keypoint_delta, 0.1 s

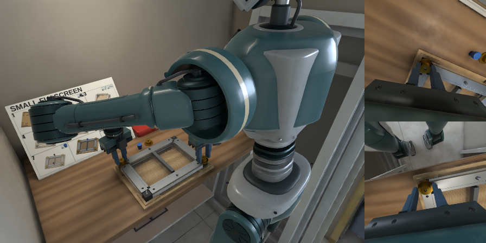R 58 603 678, 0 100 0, -78 0 -62, 35. L -262 603 678, 0 100 0, 66 0 75, 24. Base. Camera 1479, -2 54 84, 100 4 0

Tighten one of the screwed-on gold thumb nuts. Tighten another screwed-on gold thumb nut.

R500498500491501509508501492 L500500500495500493505500506
